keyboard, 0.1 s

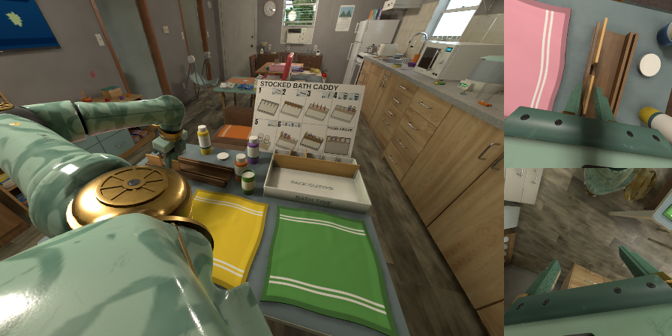R 399 195 -199, 0 100 0, -47 0 88, 110. L -291 381 521, -28 95 11, 32 -1 95, 23. Base. Head 62 38. Camera 434, 0 61 79, 100 0 0

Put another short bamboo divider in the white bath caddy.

L> a1 f1 s1 x8
